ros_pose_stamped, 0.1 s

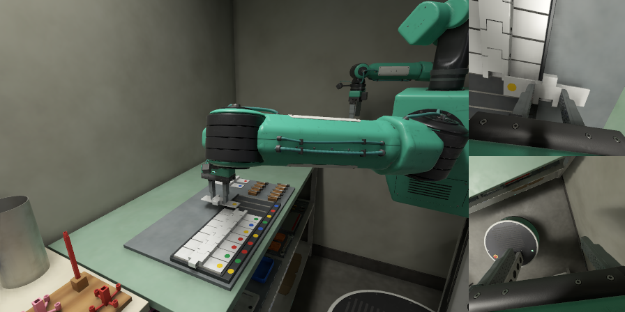R 360 -451 267, 0 0 -100, 0 -100 0, 110. L 611 301 66, 1 1 -100, 98 17 1, 41. Base. Camera 84 869 465, 59 -75 -30, -79 -61 -4
right_pose: {position: {x: 0.3603, y: -0.4508, z: 0.2668}, orientation: {x: -1.000, y: 0.000, z: 0.001, w: 0.001}}
right_gripper: {position: 0.1100}
left_pose: {position: {x: 0.6108, y: 0.3014, z: 0.0664}, orientation: {x: 0.643, y: 0.766, z: 0.005, w: 0.002}}
left_gripper: {position: 0.0411}
base: {forward: 0.0000, left: 0.0000, turn_left: 0.000}

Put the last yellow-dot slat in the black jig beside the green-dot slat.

right_pose: {position: {x: 0.3604, y: -0.4506, z: 0.2669}, orientation: {x: -1.000, y: 0.000, z: 0.001, w: 0.001}}
left_pose: {position: {x: 0.5515, y: 0.2798, z: 0.0647}, orientation: {x: 0.640, y: 0.769, z: -0.004, w: -0.004}}
left_gripper: {position: 0.0312}
base: {forward: 0.0000, left: 0.0001, turn_left: 0.000}
